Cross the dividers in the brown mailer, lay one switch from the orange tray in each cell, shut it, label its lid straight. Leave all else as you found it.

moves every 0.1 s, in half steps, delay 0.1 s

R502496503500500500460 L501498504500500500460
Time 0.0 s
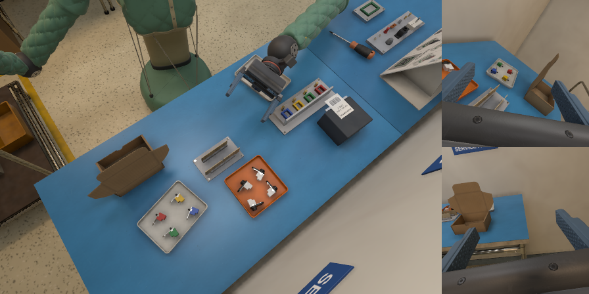C569 R330644341562507422422490438110e277746447 L521649336448507415418468547110e620658486

R508482507501498504460 L494482509496498498460
R518460514502496513460 L485458516492496493460
R534440522502494523460 L481434527487496490460
R552432529505492529460 L483410538479494488460
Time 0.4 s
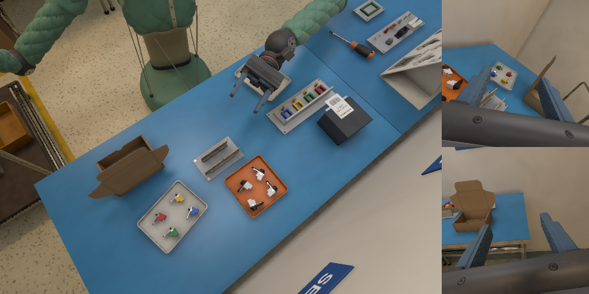C569 R334637343563514423425484436048e270735445 L518641339450505413415475547046e620659486

R567434532504488532472 L495406544472494489478
R580442532504482532500 L511414547470498490500
R590460532502478529500 L521436542474500492500
R600476532498474524500 L521456534478500494500
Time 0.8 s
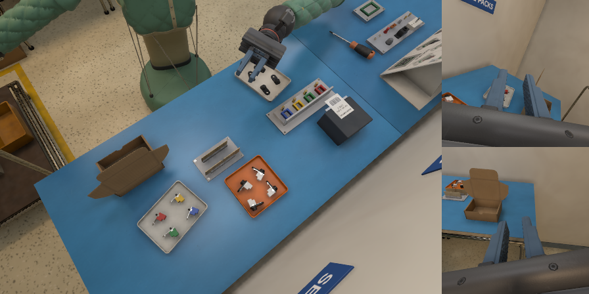C569 R351625349566531432439470427020e257706441 L519623348452491412413491548024e622661491

R600496530495470514500 L521468532481502494500
R599510528492466503500 L532468539477504492500
R585516523491468494500 L543468553473506491500
R563514517492476489500 L553474567470508487500
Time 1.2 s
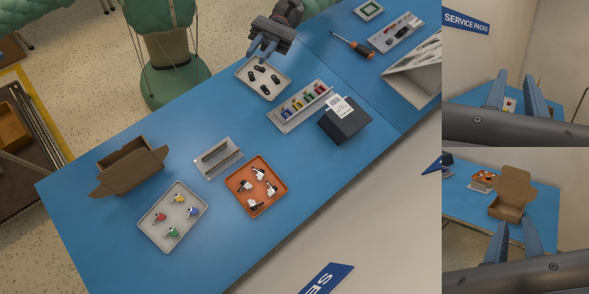C569 R371627354578532446458463417020e256697438 L526617356449480416414505551024e624664500

R547514512493482488500 L560482580469510486500
R539512508496486488500 L565494586470510483500
R547516502499486488500 L564504587472512483500
R565526496504480489500 L559514591477514482500
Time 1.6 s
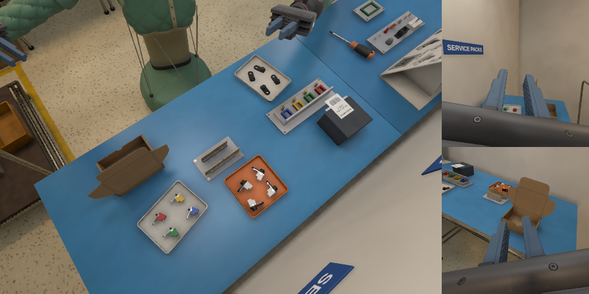C569 R381630355586523455465464414020e260705434 L539616374440469426420527554024e627668522

R579534488510478493500 L552522589482514483500
R583538480514478499500e533490440 L546528588487514482500
R583542477518478507500 L539534588493516480500
R578544476518478511500 L535538586499516478500
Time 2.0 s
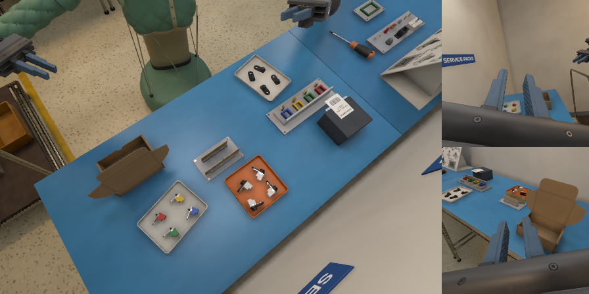C569 R396638352592524470477472407020e265705426 L548621390430470435429541557024e626666540

R577548472521478514500 L533544580504516479500
R577552469520480517500 L528548564512518479500
R577556466522480519500 L525548546517516480500
R576556468522480519500 L520536523518512484500
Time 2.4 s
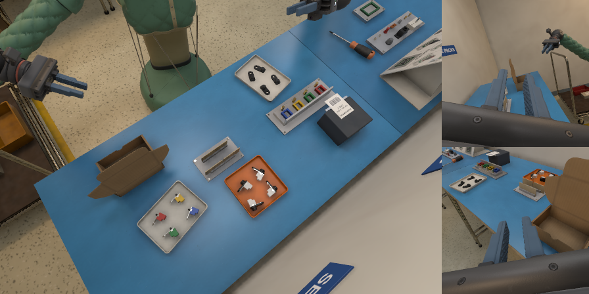C569 R415651344592539493497488401020e284708403 L556632406418487444445547569024e623662559

R569554473519482518500 L518528504516508488500
R556544481514486515500 L518534481520506487500
R536530488508490511500 L524542462525506483500
R516514495504494505500 L524542439528506484500
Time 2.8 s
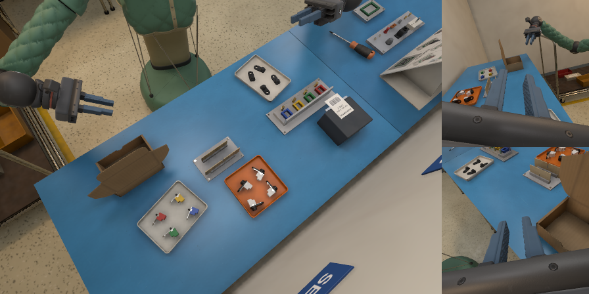C569 R428660340587549507509499400020e296709394 L560639404415501447452542577024e624663557

L523542418528504484500e518516388
L519540406526502485500e514512379
L512536403525502486500e509510376
L505536401522502486500e502510370
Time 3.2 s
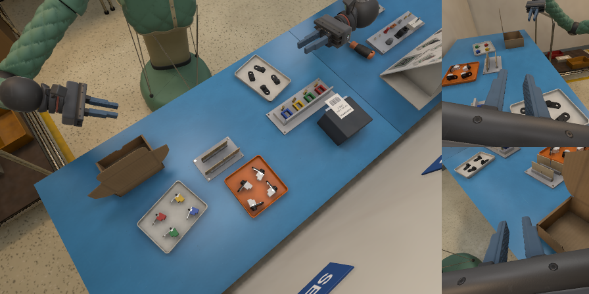C569 R430662339586550509511500401020e299709392 L566649386415521452459530586024e627665538

L500532400519502486500e497502370
L492530403519504486500e489498370
L485530401521504484500e484494366
L479530403520504483500e477490367
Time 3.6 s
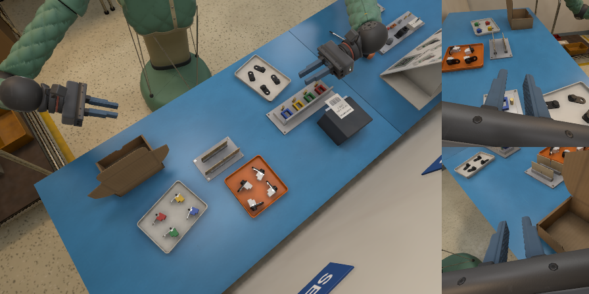C569 R429661339586550509511500401020e299709391 L566657364416537459464520591024e626666512

L475528404518504481500e468486369
L469528406520504480500e461478366
L464528407522504479500e453474365
L460522410522504476500
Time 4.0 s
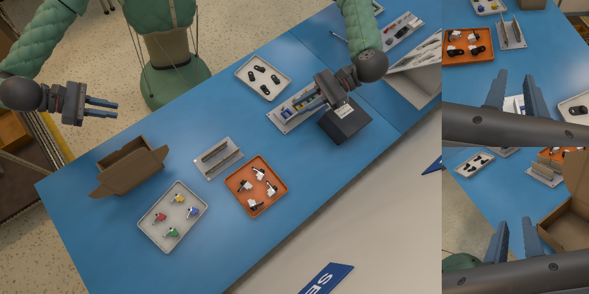C569 R429661339586550509511500401020e299709392 L561665342421554469470510595024e620662486

L459520416521504474500
L466512435516504481500
L475508457512504486500
L488502481
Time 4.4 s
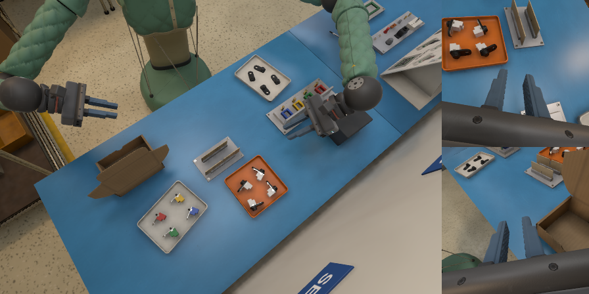C569 R429662339586550509511500401020e299709391 L553669325431570482475500597024e608655459

L496498498500500497500
L502498503
hold
hold
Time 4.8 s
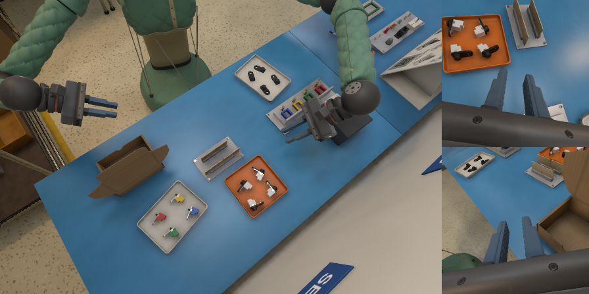C569 R429661339586550509511500401020e299709392 L552669324431571482475500597024e607654458

hold
R498496501 L498496504
hold
hold
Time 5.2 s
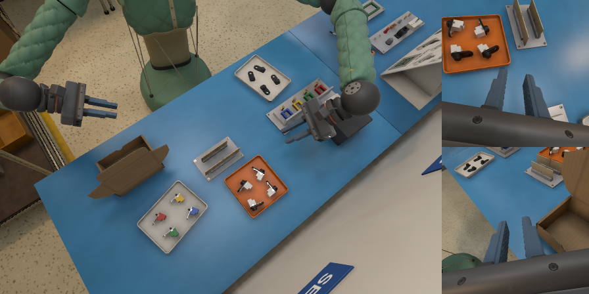C569 R429661339586550509511500401020e299709392 L552669324431571482475500597024e607654458

R500496503
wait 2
Re496488498
Re480466503
Re471452505
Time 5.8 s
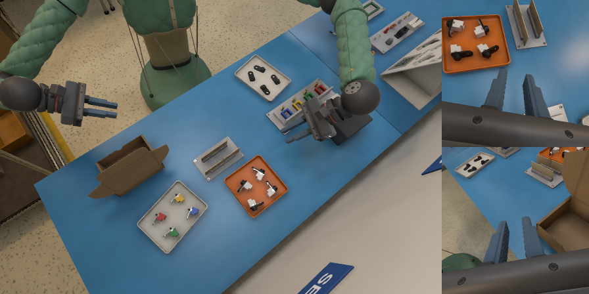C569 R429661339586550509511500401020e296705392 L552670324431571482475500597024e607654458

Re471448505
Re474450505
Re478450504
Re482454503
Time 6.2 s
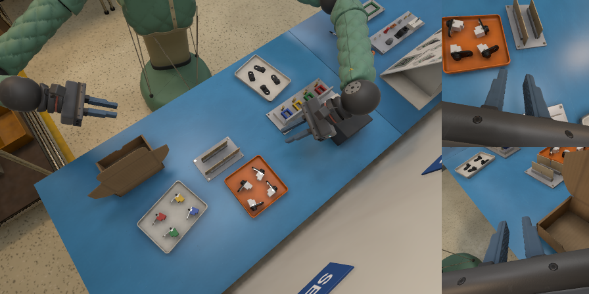C569 R429661339586550509511500401020e288693394 L552669324431571482475500597024e607654458

Re482454503
Re487456502
Re488458501
Re493460500
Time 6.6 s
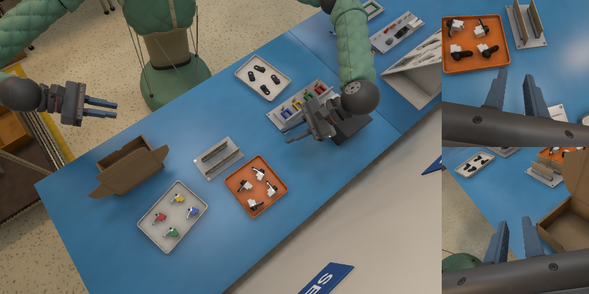C569 R429661339586550509511500401020e283682397 L552669324431571482475500597024e607654458

Re491458502
Re496458501
Re497464500
Re499460498
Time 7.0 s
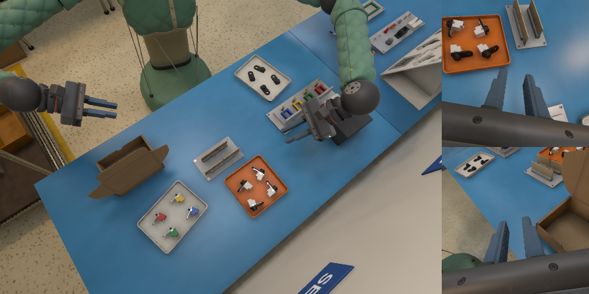C569 R429661339586550509511500401020e280675398 L552670324431571482475500597024e607654458

Re497468500
Re499464498
Re502464499 Le492504486
Re503470498
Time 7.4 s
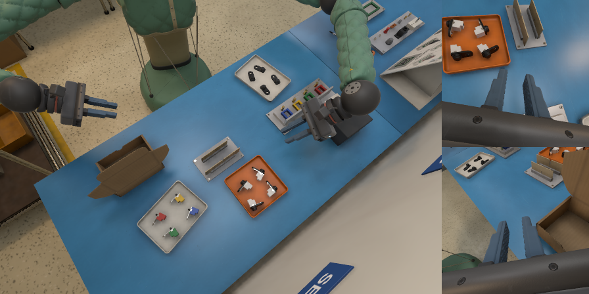C569 R429661339586550509511500401020e278663400 L552669324431571482475500597024e607654458

hold
hold
hold
hold
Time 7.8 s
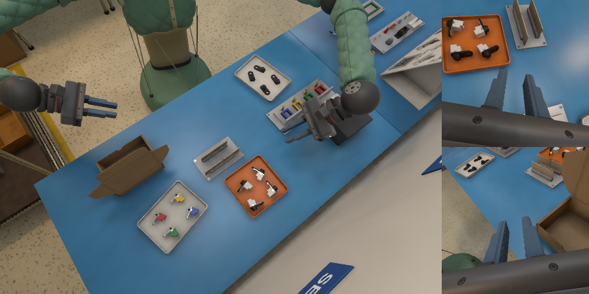C569 R429661339586550509511500401020e277662401 L552669324431571482475500597024e607654458

hold
B500498501
B501492503
B502485507
B502477511
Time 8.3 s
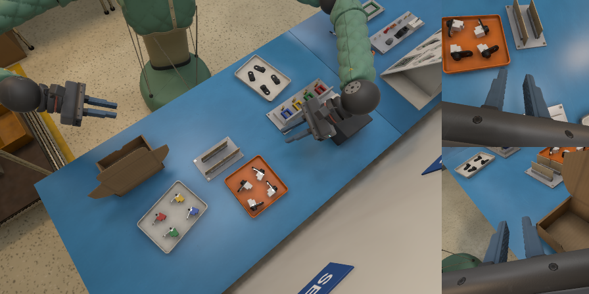C569 R429661339586550509511500401020e276662398 L552669324431570482474500597024e605654458

B503470514
B504463516
B505457519
B506451522
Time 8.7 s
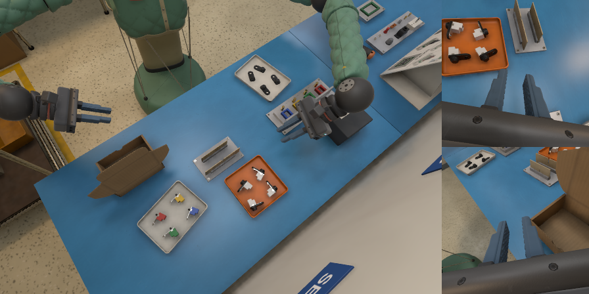C569 R424661333586550513516500401020e268662385 L548669325432570479470500595024e593654461

B507446524
B507441527
B507440527
B508436529
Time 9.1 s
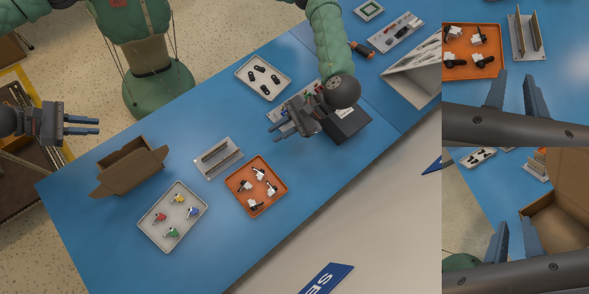C569 R417661324584550520523500403020e257662363 L541670325434571474463500593024e575654464

B509434530
B509432530
B508433530
B508435530
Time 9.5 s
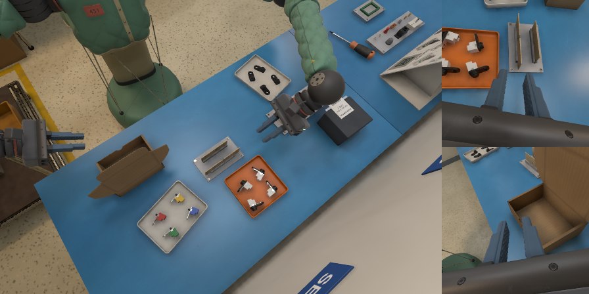C569 R410661313583550526531500405020e249662343 L533669324437571468456500590024e560654466

B508437528
B507439527
B506445525
B506449523
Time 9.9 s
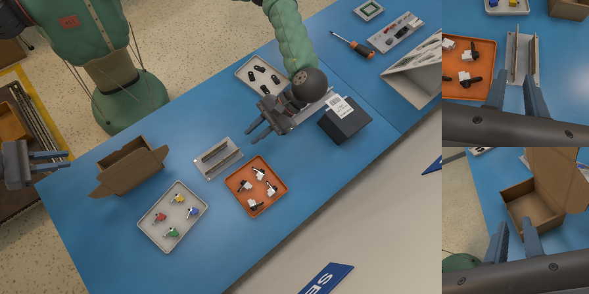C569 R402661301580550533539500408020e240662317 L525669322440571463448500585024e539654466

B506455520
B505460518
B504467515
B503473512
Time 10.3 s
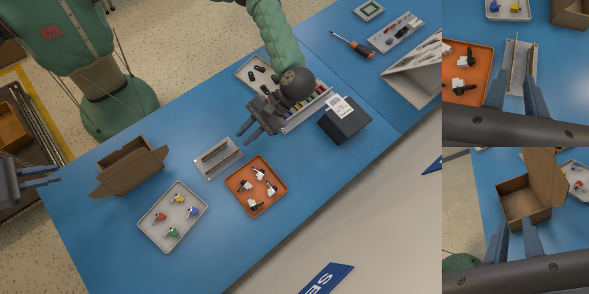C569 R398661292578550538544500410020e235662297 L519669321442571459443500582024e524654465

B502481509
B501489506
hold
hold
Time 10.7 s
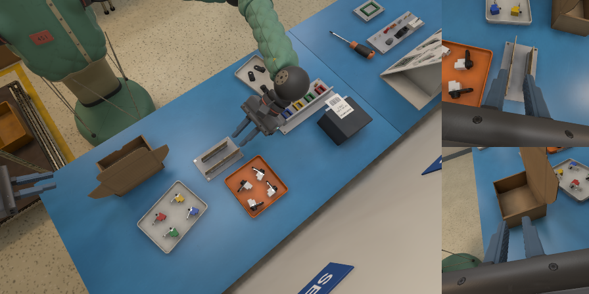C569 R397661288577550541547500412020e234662288 L517669320443571458440500580024e518654465

hold
hold
hold
hold
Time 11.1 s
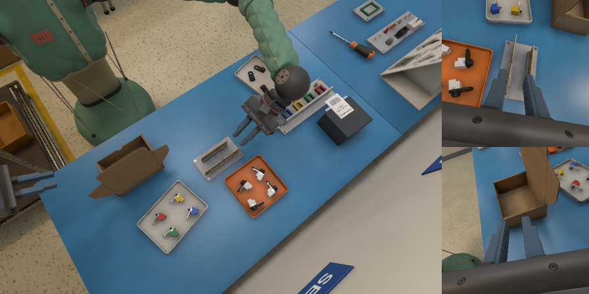C569 R397661288577550541547500412020e233662288 L517669320443571458440500580024e518654465

hold
hold
L494524495
L488552487500498500500
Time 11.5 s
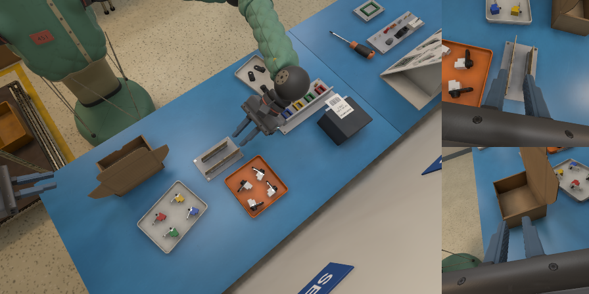C569 R397661288577550541547500412020e233662288 L517670320443571458440500580024e518654465

L482572483
L481570482
L478562484
L480544487
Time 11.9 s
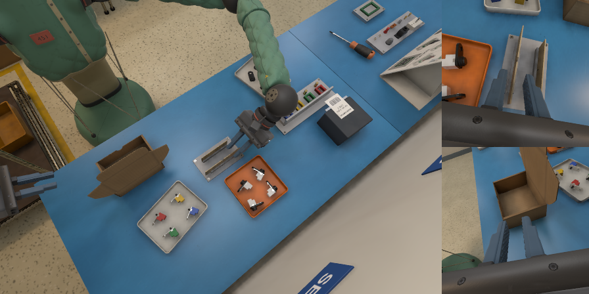C569 R397661288577550541547500412020e234662288 L513685316443571457440500580024e518661463

L488520494e497510482
Re509502496 L494506499
Le496502485
hold
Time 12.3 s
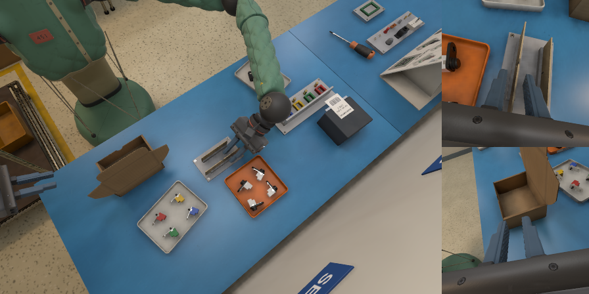C569 R397662288577550541547500412020e233662289 L511691315444571457440500580024e518663462

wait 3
L500496503
hold
hold
L500496503500498500476
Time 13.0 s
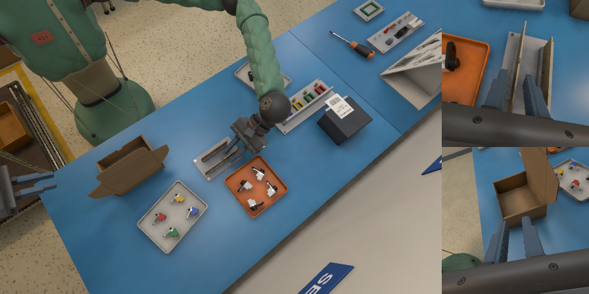C569 R397661288577550541547500412020e233661288 L511690314444571457440500580024e518662462

hold
hold
hold
hold
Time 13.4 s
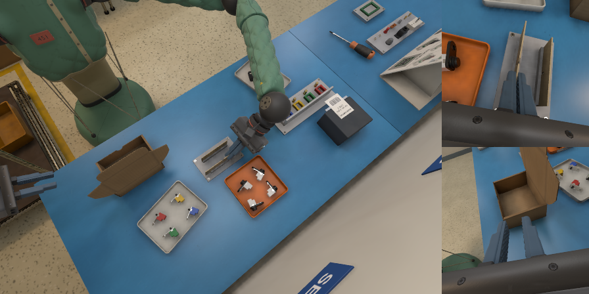C569 R397661288577550541547500412020e233661288 L511690314444571457439500579001e518662463

hold
L500482503
L500458503
L496434505
L492418509
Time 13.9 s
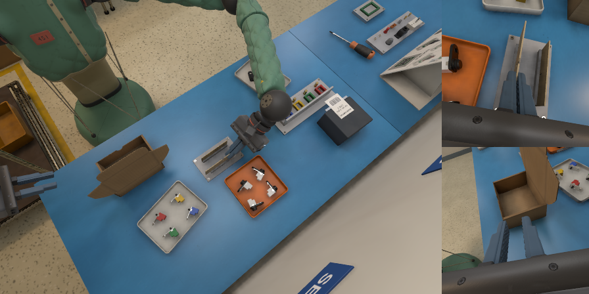C569 R397661288577550541547500412020e233661288 L511686314444571457439500579001e518661462

L475426524
L450448543e503480528
L432474559
L422484566
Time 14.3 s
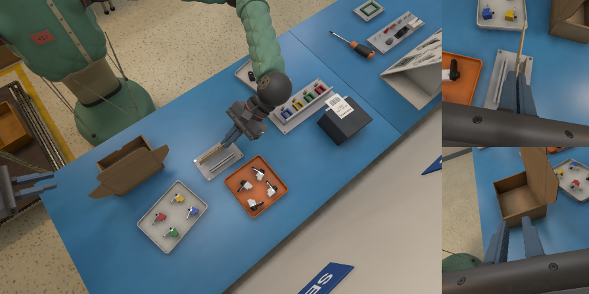C569 R397661288577550541547500412020e233662288 L503671321444571457439500579001e519654471

L416492561
L409496546
L402498524500500500500e500496507
L398500502e499494486
